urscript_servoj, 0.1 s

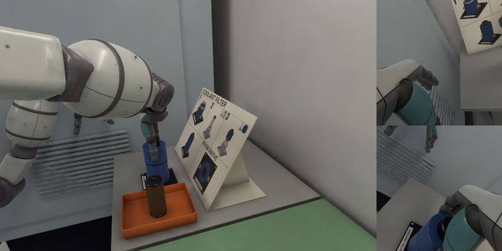R joints -25 114 39 98 -49 43 130, 710 -386 127, 0 -1 -100, 53 85 -1, 71, tips 22 10 153, 30 101 155, 6 102 154. L joints 55 -24 -22 121 -29 -115 6, 642 -73 162, 0 0 -100, -100 0 0, 119, tips 21 14 152, 30 -130 154, 6 -130 154. Torso joints 404. Base. Camera 331 -1001 481, 62 70 -36, 73 -68 -7
servoj([-0.4385, 1.9981, 0.6889, 1.7177, -0.8570, 0.7476, 2.2630]) # right
rq_move(103) # right
set_thumb([0.022, 0.010, 0.153]) # right
set_index([0.030, 0.101, 0.155]) # right
set_middle([0.006, 0.102, 0.154]) # right
servoj([0.9687, -0.4109, -0.3848, 2.1037, -0.5027, -2.0114, 0.1046]) # left
rq_move(0) # left
set_thumb([0.021, 0.014, 0.152]) # left
set_index([0.030, -0.130, 0.154]) # left
set_middle([0.006, -0.130, 0.154]) # left
set_torso([0.404])
set_base([0.000, 0.000, 0.0000])

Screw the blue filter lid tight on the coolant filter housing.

servoj([-0.2964, 2.0112, 0.5140, 1.8182, -1.0572, 0.5541, 2.6811]) # right
rq_move(132) # right
set_thumb([0.023, 0.010, 0.153]) # right
set_index([0.030, 0.102, 0.155]) # right
set_middle([0.006, 0.102, 0.153]) # right
servoj([0.9669, -0.4098, -0.3850, 2.1026, -0.5024, -2.0090, 0.1053]) # left
set_base([0.000, 0.000, -0.0006])
